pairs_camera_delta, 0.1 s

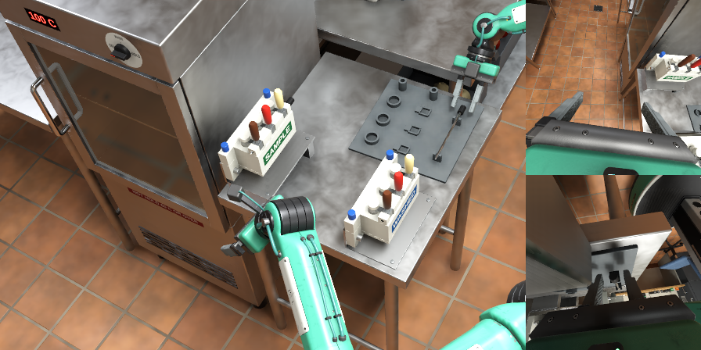R 527 -183 1940, -25 94 24, 86 33 -39, 38. L -32 107 1468, -37 15 92, 64 -67 37, 110. Camera 2398, -15 -58 -80

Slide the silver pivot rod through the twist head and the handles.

R: position x=-1 y=+8 z=+2 rotation rx=+0.1 ry=+0.0 rz=+0.0 | L: position x=+1 y=+0 z=+0
